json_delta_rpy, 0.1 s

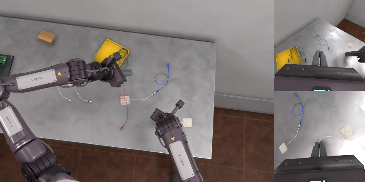R 579 120 24, 31 30 -90, 31 -93 -21, 4. L 567 326 154, 71 -19 -68, -25 -97 2, 3. Camera 62 -177 1634, 29 26 -92, 74 -67 4

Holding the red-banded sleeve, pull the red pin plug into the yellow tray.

{"right": {"position": {"x": 0.1, "y": -0.5, "z": -0.7}, "grip": 0.18}, "left": {"position": {"x": 6.8, "y": 21.0, "z": 7.3}, "rotation": {"roll": 0.1, "pitch": 0.2, "yaw": 0.6}, "grip": 0.00}}
